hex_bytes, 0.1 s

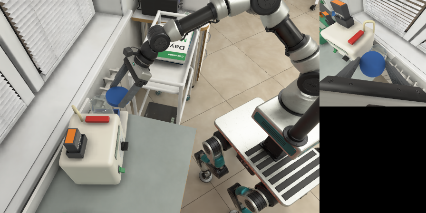R -170 727 584, -59 76 -27, -41 1 91, 95. Camera 1808, -1 81 59, 100 1 0

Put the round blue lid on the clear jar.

86D8308617EC80A7F856F
